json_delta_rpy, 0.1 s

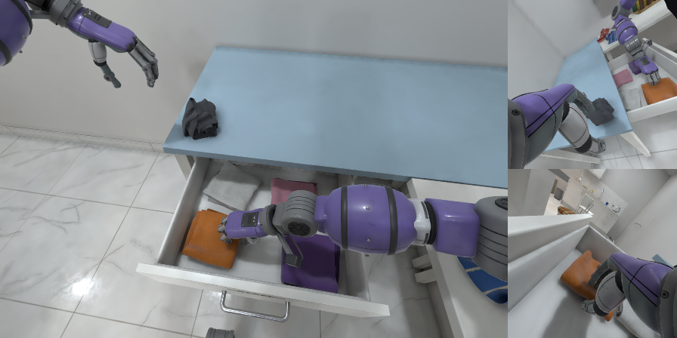R 337 79 703, 0 16 -99, -2 99 16, 30, tips 15 24 124, 21 69 125, 4 70 125, -12 70 121. L 571 351 987, 0 0 -100, -26 97 0, 60, tips 15 -9 124, 21 -84 125, 4 -84 125, -13 -85 122. Base. Head 9 54. Camera 169 11 1267, 58 9 -81, 15 -99 0

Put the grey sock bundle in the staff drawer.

{"right": {"position": {"x": 0.0, "y": -1.0, "z": 4.2}}}
